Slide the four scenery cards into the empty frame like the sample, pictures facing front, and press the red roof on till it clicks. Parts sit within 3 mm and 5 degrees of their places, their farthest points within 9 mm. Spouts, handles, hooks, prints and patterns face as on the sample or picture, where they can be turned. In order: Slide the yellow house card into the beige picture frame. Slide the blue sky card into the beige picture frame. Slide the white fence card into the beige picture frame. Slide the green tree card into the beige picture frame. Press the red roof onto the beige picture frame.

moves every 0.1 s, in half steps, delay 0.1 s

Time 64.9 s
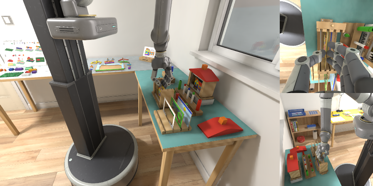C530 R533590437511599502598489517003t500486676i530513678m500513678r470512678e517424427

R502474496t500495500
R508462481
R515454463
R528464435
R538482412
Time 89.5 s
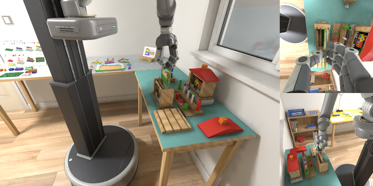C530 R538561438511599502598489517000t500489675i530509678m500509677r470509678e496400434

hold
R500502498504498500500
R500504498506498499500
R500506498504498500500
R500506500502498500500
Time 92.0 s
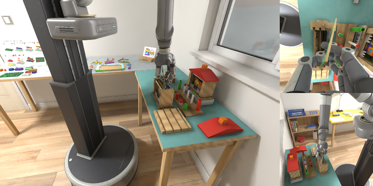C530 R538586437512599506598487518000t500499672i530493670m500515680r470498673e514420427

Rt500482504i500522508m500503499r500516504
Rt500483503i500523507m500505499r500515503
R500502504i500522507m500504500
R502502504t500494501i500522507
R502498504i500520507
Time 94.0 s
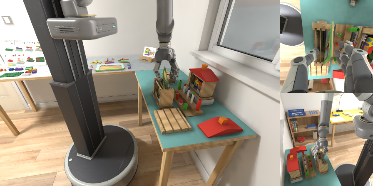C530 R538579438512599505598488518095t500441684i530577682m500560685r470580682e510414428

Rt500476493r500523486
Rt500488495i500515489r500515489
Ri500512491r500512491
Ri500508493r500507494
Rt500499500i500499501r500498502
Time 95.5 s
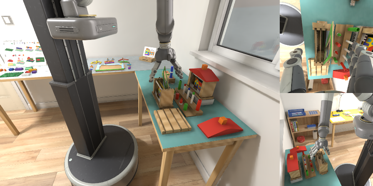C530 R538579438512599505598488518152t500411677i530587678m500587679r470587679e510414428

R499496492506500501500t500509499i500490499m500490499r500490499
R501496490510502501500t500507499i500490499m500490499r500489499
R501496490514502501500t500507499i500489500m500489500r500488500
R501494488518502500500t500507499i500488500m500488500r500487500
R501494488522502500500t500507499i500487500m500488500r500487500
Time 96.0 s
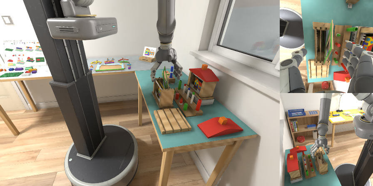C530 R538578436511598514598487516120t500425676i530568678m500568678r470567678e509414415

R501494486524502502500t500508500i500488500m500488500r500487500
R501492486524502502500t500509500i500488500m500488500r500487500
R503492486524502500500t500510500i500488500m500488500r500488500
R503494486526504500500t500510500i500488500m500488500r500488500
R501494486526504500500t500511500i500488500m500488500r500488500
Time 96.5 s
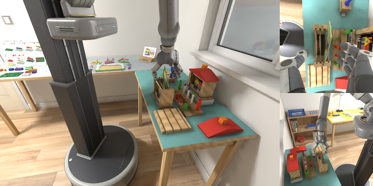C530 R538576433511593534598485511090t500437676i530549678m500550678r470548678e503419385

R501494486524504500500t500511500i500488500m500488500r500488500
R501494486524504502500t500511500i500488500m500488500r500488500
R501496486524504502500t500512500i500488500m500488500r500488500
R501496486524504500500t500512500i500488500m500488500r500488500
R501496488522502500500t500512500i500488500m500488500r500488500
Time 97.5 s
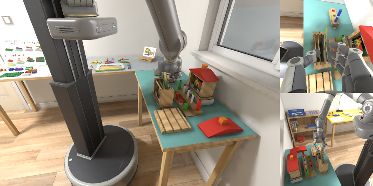C530 R539572427513575565599484499026t500470676i530519678m500519678r470518678e481442347

R500498496t500503499i500498499m500497499r500498499
R500498498502500500500t500508497i500495498m500494498r500495498
Rt500502500i500499500m500499500r500499500
Rt500509497i500496499m500497499r500497499
Rt500516495i500493498m500493498r500494498
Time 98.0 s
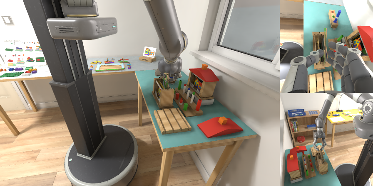C530 R539572426513573567599484499012t500479675i530515677m500515677r470515677e479444345

Rt500499501i500502501m500502501r500501501
Rt500496503i500505502r500504502
Rm500506502
R500502500
R499506506i500501500
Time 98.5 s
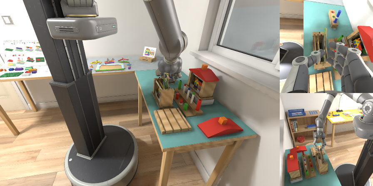C530 R539572426513573567599484499011t500482675i530516678m500516678r470516678e479444345

R499510512498502502500r500501500
R499514516t500499500
R502516518
R501514514
R501510508
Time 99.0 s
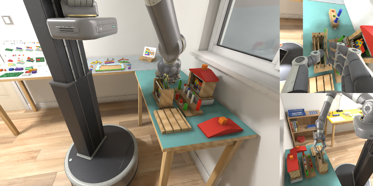C530 R539576430513574566599485498013t500481676i530517678m500517678r470517678e483446346

hold
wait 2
Rt500505500i500495500m500494500r500495500
hold
Ri500495500m500494500r500495500
Rt500505500i500494500m500494500r500495500
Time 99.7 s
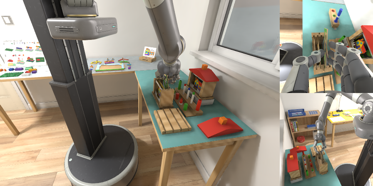C530 R539576430513574566599485498006t500484676i530514678m500513678r470514678e483447346

Rt500505500i500495500r500495500
Rt500501500i500499500m500499499r500498500
Rt500508496i500496498m500495497r500496498
Rt500516492i500492496m500490496r500492496
Rt500522488i500488494m500487494r500488494
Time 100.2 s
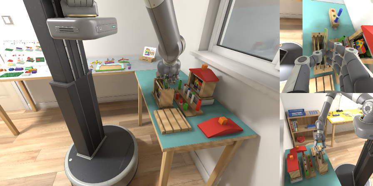C530 R539576430513574566599485498000t500487676i530509678m500509678r470510678e483447346

Ri500489495
R500496500t500521489i500489495m500487494
R500488500
R498476502498500500500
R497466506494498499500
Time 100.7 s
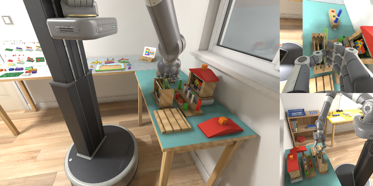C530 R539575430513574566599485498000t500488675i530508677m500508678r470509678e483446346

R497460512484498499500
R498458518474498500500
R498460524468496499500
R496464524464496499500
R496470520464496499500
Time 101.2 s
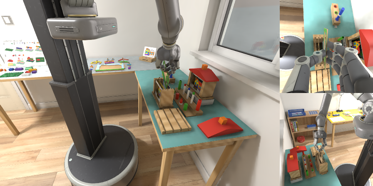C530 R538564434512586549599484504000t500488675i530508677m500508678r470509678e488424362

R497478516468496501500
R499484512470496501500e517440625
R501490508472496501500e510454614
R500494504476498500500
R498494504478498500500
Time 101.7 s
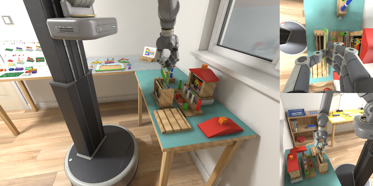C530 R537560437511597523598486511000t500488675i530508677m500508678r470509677e494404397

R498498504476498500500
R500502504476498500500e503486604
R500504504478498498500
R500506500482498500500
R500510500
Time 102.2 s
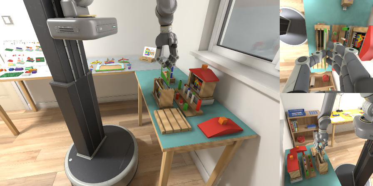C530 R537560438512599503598488516000t500488675i530508677m500508678r470509677e495399427

R500510498
hold
hold
hold
hold
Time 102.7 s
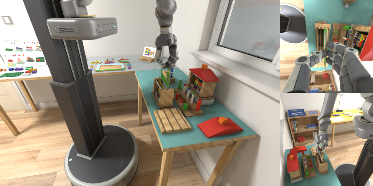C530 R537561438512599502598488516000t500488675i530508677m500508678r470509677e496400429

hold
R502502502500500498500
R502506502
R502508502
R502508502
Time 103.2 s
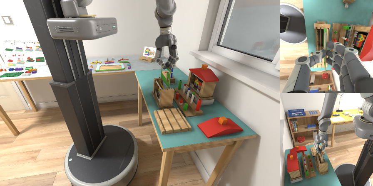C530 R538562438512599501598487516000t500488675i530508677m500508678r470509677e496400430

R500510500
R500512500
R500514500
R500520500
R500530500
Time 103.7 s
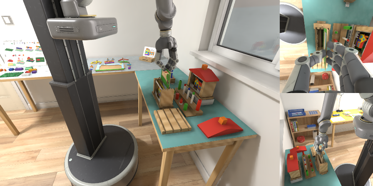C530 R538566438512599501598488516000t500488675i530508677m500508678r470509677e500403431

R500540500
R500548500
R500556500
R500556500
R500552498
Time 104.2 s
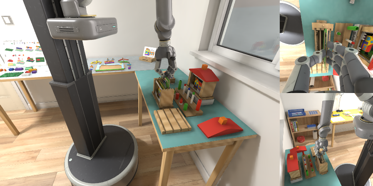C530 R538578438512599501598488516000t500488675i530508678m500508678r470509677e508412434

R500538498
R500524500
R500512502
hold
hold
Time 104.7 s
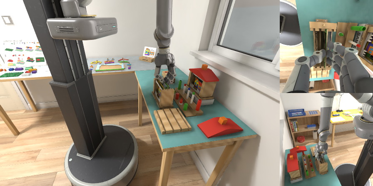C530 R538586438512599501598488516000t500488675i530508678m500508678r470509677e513420437

hold
R500498498t500511495i500494498m500493497r500494498
R500496498t500499500i500499500m500499500r500499500
Rt500499500i500501500m500501500r500501500
Rt500498500i500503500m500503500r500503500
Rt500497500i500504500m500504500r500504500
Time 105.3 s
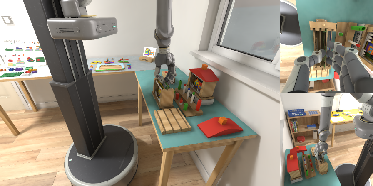C530 R538586438513599501598487516001t500486675i530510678m500510678r470510678e513420436

R500498500t500495500i500506500m500507500r500506500
R498492500i500505500
R498486500t500498500i500504500
R500476500t500499500
R500468500r500501500
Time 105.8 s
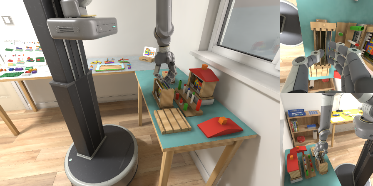C530 R538584438512599501598487516012t500481675i530516678m500517678r470516678e512418436

R500472500
R500482500
R500492500
hold
hold
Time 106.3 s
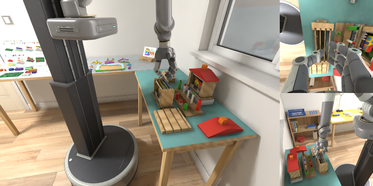C530 R538578438513599501598487516013t500481675i530517678m500517678r470517678e508413435

Rt500499501i500501500r500501500
Rt500489504i500515504m500510503r500515504
Rt500466508i500548506m500534506r500548506
Rt500447505i500580494m500555504r500580494
Rt500442498i500578483m500557497r500578483
Rt500457494i500551480m500541493r500551481
Rt500475493i500523487r500523487
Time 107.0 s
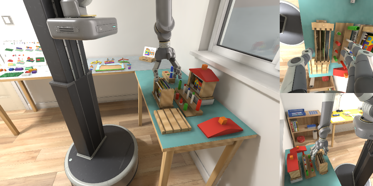C530 R538578438513599501598487516112t500434683i530593677m500569684r470593677e508413435

Rt500486494i500515489r500513490
Rt500493497i500512490r500510492
R502500498t500500499i500508493m500496500r500509492
R505500490t500511500m500488500
R508500477m500489500
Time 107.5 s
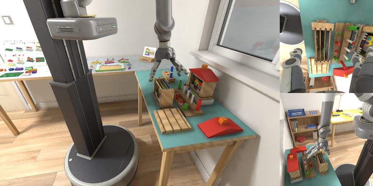C530 R538578438513599501598487516152t500409676i530623658m500588678r470622659e508413435

R516500456t500510499m500490499
R526500435t500508499m500490500
R535502419t500507499m500489500
R538502408500498502500t500506500m500488500
R540502404500498504500t500507500m500489500
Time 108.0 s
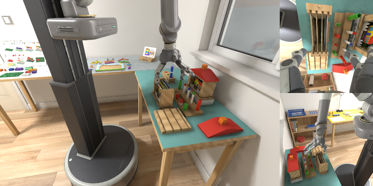C530 R544578424512599501598488516122t500425676i530624657m500570678r470625657e510414421

R542502404500498504500t500507500m500489500
R542502406500498502500t500508500m500488500
R542502408500498502500t500509500m500488500
R546504410500496502500t500509500m500488500
R552508413t500509500m500488500
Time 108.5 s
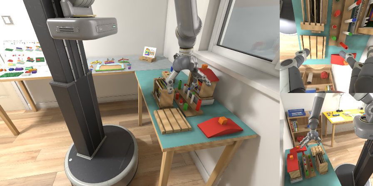C530 R555579398509600502598491519094t500434676i530624657m500551678r470625657e509420396

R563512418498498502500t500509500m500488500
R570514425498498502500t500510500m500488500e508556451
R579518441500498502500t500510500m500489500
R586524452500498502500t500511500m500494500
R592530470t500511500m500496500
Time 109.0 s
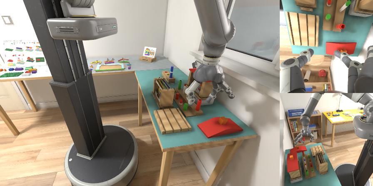C530 R573583377506600502597494521063t500448676i530624657m500534678r470625657e510435380

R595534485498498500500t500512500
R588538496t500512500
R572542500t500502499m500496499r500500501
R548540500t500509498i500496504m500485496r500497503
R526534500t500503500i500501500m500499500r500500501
